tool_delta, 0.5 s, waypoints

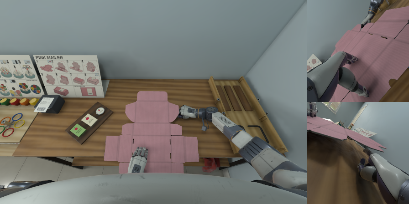R 163 756 413, -48 86 15, -82 -50 27, 0, tips 26 83 87, 27 143 97, 6 40 64, -10 38 58, -21 38 54. L -59 738 132, 0 92 40, -32 38 -87, 96, tips 15 11 123, 21 -102 125, 4 -104 125, -12 -105 122, -28 -103 103. Base. Head 0 54. Camera 1525, 0 81 58, 100 0 0

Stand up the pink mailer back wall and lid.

R502507505499500500500t501500500i499501499m500500501r500500500l501500500 L498495497468510500500t501500500i500498500m500500500r500500500l500501500 B500500500 E499500
